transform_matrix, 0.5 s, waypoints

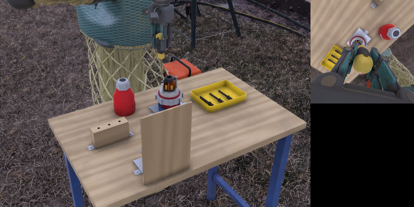R 610 -202 317, 1 -3 -100, -94 -35 0, 31. Base. Camera 1723 -943 913, -71 45 -54, 55 84 -2
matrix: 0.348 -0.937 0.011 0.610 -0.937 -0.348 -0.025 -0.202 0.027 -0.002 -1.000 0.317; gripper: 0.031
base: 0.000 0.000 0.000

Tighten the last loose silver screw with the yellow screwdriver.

matrix: 0.532 -0.847 0.008 0.611 -0.847 -0.532 -0.015 -0.203 0.017 0.001 -1.000 0.325; gripper: 0.022
